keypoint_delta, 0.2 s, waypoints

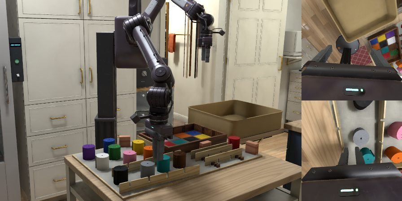R 30 426 1087, 0 100 0, -50 0 87, 18. L 300 150 1818, 0 100 0, 2 0 -100, 110. Base. Camera 523, 0 21 98, 100 -1 0

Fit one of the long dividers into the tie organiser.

R498505491500500501499499501 L500500500500500500500500500 B500500500
